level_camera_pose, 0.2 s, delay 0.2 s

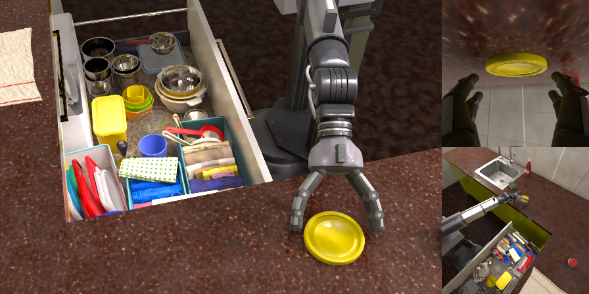R 213 785 517, -1 55 -84, 100 0 -1, 123, tips 18 -70 146, 18 70 147, -18 70 147, -18 -70 147. Camera 1726, 1 75 66, 100 -1 0
R553696379499555416600500499123t500500500i500500500m500500500r500500500

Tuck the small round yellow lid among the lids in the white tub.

R554698378499558419600500499124
